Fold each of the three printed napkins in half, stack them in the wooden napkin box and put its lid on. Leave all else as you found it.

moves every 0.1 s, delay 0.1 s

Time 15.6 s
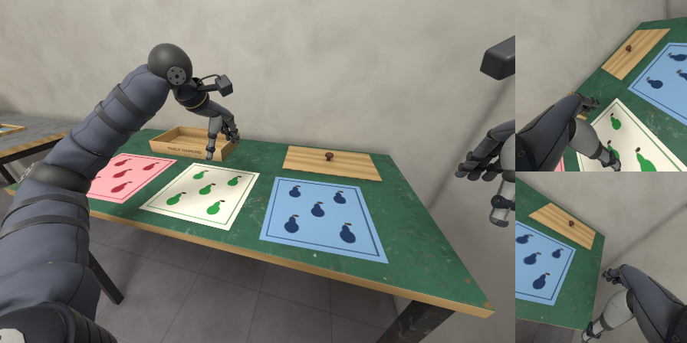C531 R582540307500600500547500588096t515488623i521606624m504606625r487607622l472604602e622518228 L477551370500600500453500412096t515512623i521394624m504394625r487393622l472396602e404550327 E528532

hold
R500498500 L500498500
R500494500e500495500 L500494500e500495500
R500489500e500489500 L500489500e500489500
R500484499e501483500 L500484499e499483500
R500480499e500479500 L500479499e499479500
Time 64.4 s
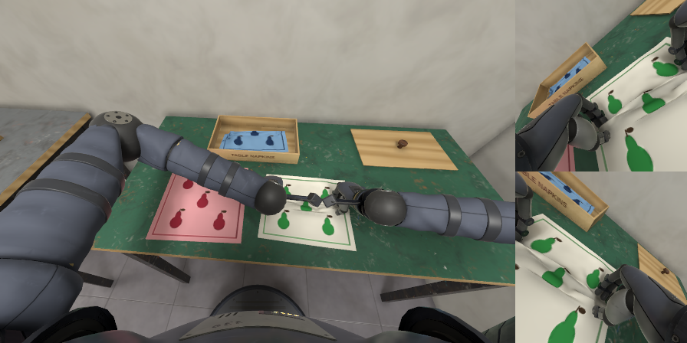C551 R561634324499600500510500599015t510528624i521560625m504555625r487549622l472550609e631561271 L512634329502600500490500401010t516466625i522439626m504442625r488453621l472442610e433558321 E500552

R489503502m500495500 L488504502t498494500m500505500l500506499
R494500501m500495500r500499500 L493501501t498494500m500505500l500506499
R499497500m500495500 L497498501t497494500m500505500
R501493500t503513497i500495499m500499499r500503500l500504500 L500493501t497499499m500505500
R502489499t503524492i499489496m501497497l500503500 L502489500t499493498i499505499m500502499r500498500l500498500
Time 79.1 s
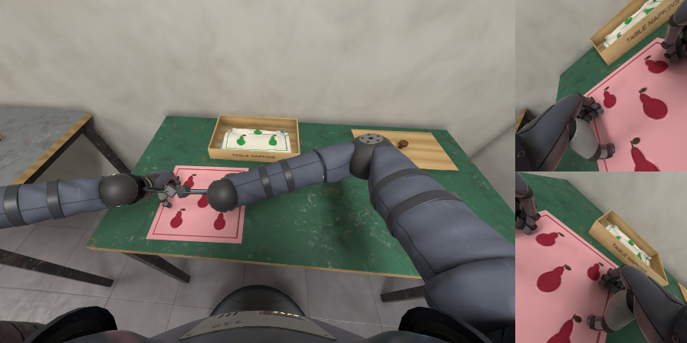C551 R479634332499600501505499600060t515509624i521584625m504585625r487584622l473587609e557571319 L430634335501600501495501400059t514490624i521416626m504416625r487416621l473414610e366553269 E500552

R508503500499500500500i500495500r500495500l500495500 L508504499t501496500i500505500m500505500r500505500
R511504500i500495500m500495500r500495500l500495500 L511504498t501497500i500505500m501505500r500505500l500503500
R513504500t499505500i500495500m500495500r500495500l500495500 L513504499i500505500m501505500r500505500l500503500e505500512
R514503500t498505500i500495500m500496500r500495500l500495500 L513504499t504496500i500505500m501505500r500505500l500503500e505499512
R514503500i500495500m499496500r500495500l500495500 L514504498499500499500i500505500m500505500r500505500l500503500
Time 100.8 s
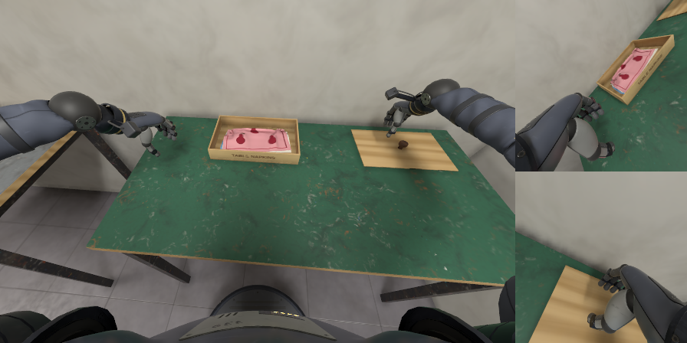C551 R627614393500600500531500595055t515512624i521581625m504581625r487583622l472585609e620556290 L428598355504600508457509410055t515488625i521419625m504418625r487418621l472416609e366544267 E500552

R533514498 L498499498
R529514498500500500500
R523512498
R517508499 L500500500500501500500
R509504499
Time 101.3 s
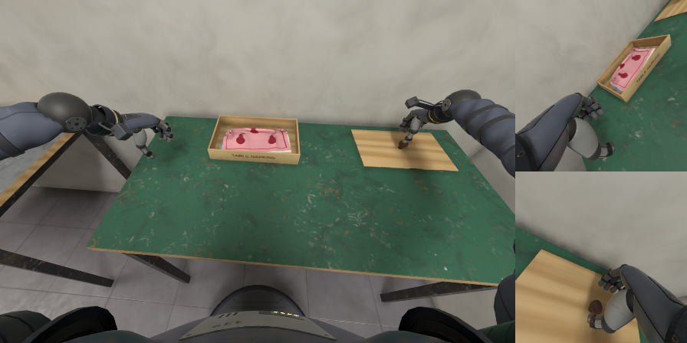C552 R642620392500600500532500595055t515512624i521581625m504581625r487583622l472585609e618560292 L428597354504600508457509410055t515488625i521419625m504418625r487418621l472416609e365544266 E500552

L500500500500500500500
hold
hold
R500510495t500506500i500495500m500495500r500495500l500495500
R500521490
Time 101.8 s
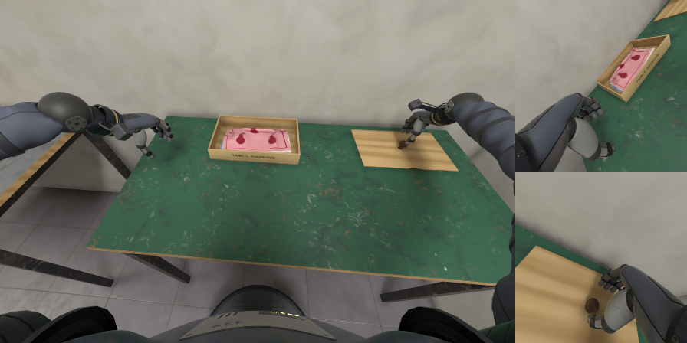C552 R644622391500600500532500595052t515513624i521580625m504580625r487582622l472583609e619561291 L428597354504600508456509410055t515488625i521419625m504418625r487418621l472416609e366544266 E500552

R500524492i500495500m500495500r500495500l500495500
R500519497t500504500i500495500m500495500r500495500l500495500
R499512500i500495500m500495500r500495500l500495500
R500507500t500503500i500495500m500495500r500495500l500495500
R500503500t500503500i500495500m500495500r500495500l500495500
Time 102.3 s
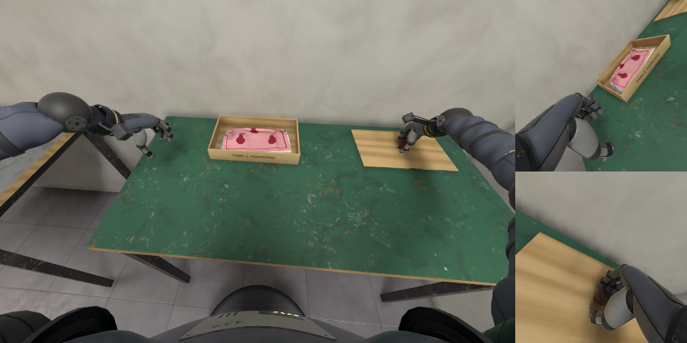C552 R644631389500600500532500595037t515520624i521572625m504572625r487573622l472575609e619565290 L428597354504600508456509410055t515488625i521419625m504418625r487418621l472416609e366544266 E500552

Rt500503500i500495500m500495500r500495500l500495500
Rt500504500i500495500m500495500r500495500l500495500
Ri500495500m500495500r500495500l500495500
Rt499504500i500495500m500495500r500495500l500495500
Rt499504500i500495500m500495500r500494500l500495500
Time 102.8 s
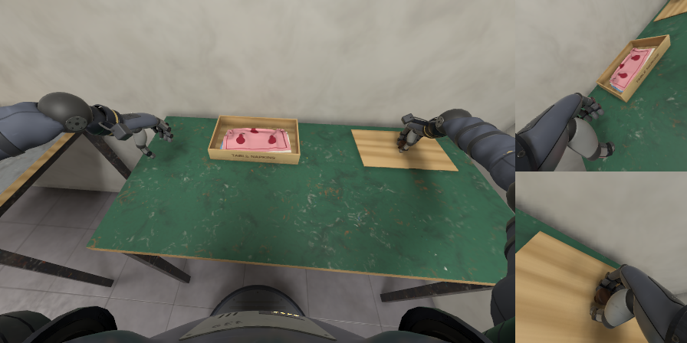C552 R644632389500600500532500595025t515525624i521565625m504564625r487565622l472567609e619565290 L428597354504600508456509410055t515488625i521419625m504418625r487418621l472416609e366544266 E500552

Rt500504500i500501500m500495500r500494500l500495500
Rt500504500i500501500m500495500r500494500l500495500
Rt500504500m500500499r500494500l500495500
Rt500504500m500500499r500494500l500494500
Rt500505500r500494500l501494500
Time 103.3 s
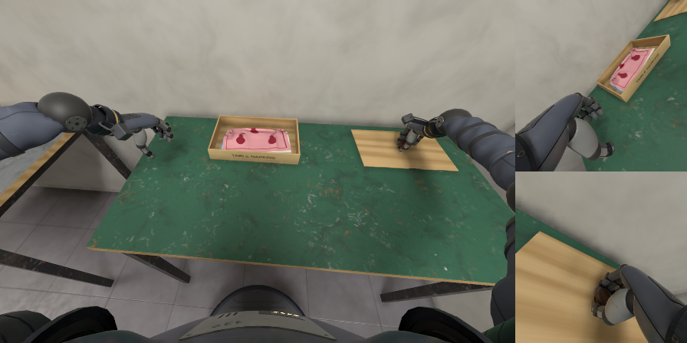C552 R644632389500600500532500595017t515531624i521565626m504561625r487556622l472558609e619565290 L428597354504600508456509410055t515488625i521419625m504418625r487418621l472416609e366544266 E500552

R500499500t500505500l501495500
R500497500t500503499i500497499r500503500l500503500
R500494500t501510497i500492498m500497499
R500488500t501517494i499489497m501495498l500504500
R500481500t502518494i499489497m501494498e505488498
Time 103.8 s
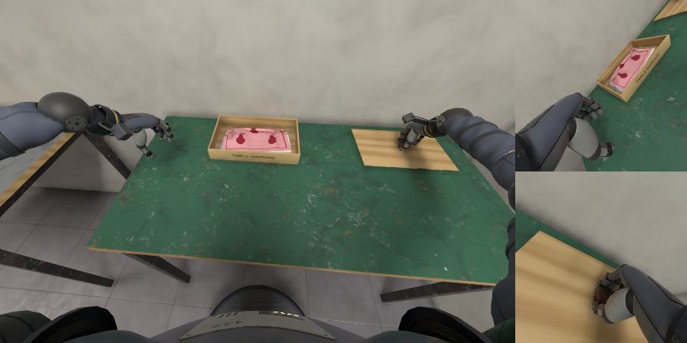C552 R644630389500600500532500595013t515534624i521563625m504560625r487556622l472559609e619564290 L428597354504600508456509410055t515488625i521419625m504418625r487418621l472416609e365544266 E500552

R500474500t501518494i499489497m500493498l500499500
R499469499t501516494
R499471500i499489497m500493497r500499500
R500478500
R499488500
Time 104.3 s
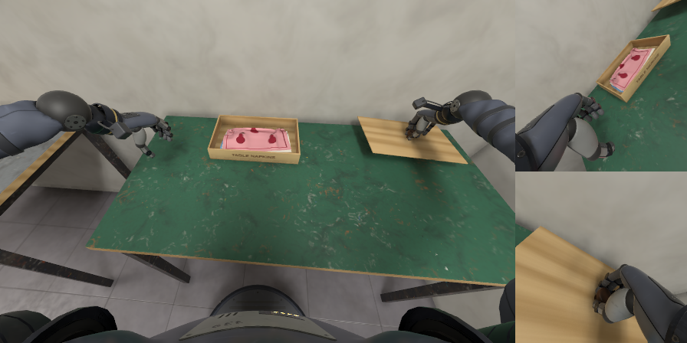C552 R644617389500600500532500595010t515536623i521563625m503560625r487556622l472558609e622558288 L428597354504600508456509410055t515488625i521419625m504418625r487418621l472416609e366544266 E500552

hold
hold
hold
R492494500
R483489501
R471486502
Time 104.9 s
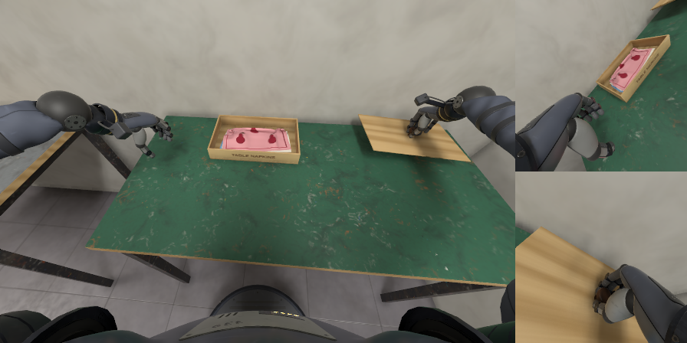C552 R641614389500600500532500595010t515536623i521563625m503560625r487556622l472558609e622556287 L427597354504600508456509410055t515488625i521419625m504418625r487418621l472416609e365544266 E500552

R461486502500500499500 L499500499
R452490503e499493503
R448494504500500499500e496494506
R445498504500500499500e493494511
R445499504t500515495m501493497
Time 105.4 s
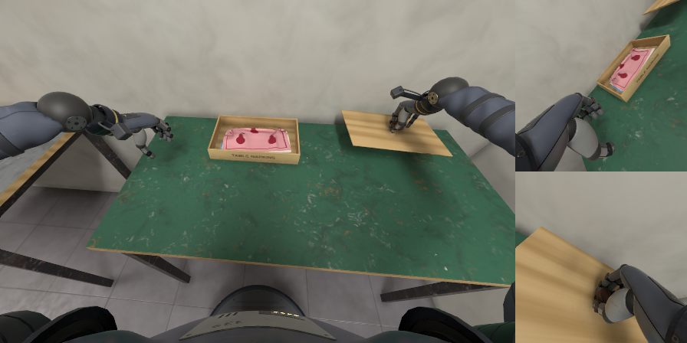C552 R619611391501600500532499595010t515536623i521563625m503560625r487556622l472558609e621553289 L428597354504600508456509410055t515488625i521419625m504418625r487418621l472416609e365544266 E500552

R445498504500500499500
R445498503500500498500
R445498503
R445498504500500499500e479498522
R446499504499500499500e477498522
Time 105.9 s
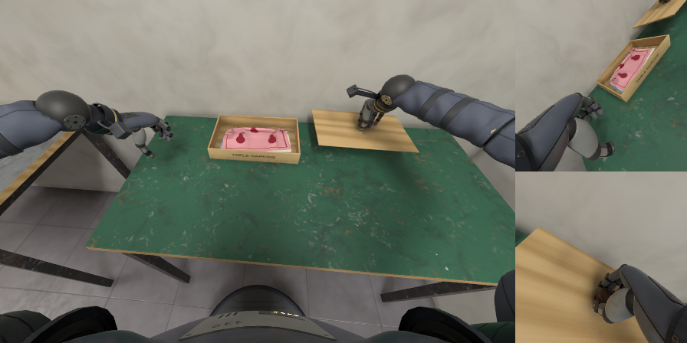C552 R590610393504600500532499595010t515536623i521562625m504560625r487556622l472558609e613552298 L428597354504600508456509410055t515488625i521419625m504418625r487418621l472416609e365544266 E500552

R446499504e474499523
R445499503500500499500e472499523
R445497504501500498500 Le500498500
R446499503500500498500
R446498504
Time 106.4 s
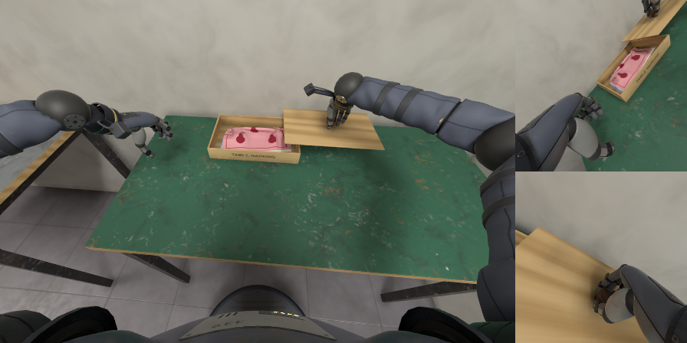C552 R561610395507600500533498595010t515536623i521562625m504560625r487556622l472558609e598551310 L428597354504600508456509410055t515488625i521419625m504418625r487418621l472416609e366544266 E500552

R446500503500501499500
R445498503500500498500
R445498503
R446498504500500499500e452500515
R446499504e450499512
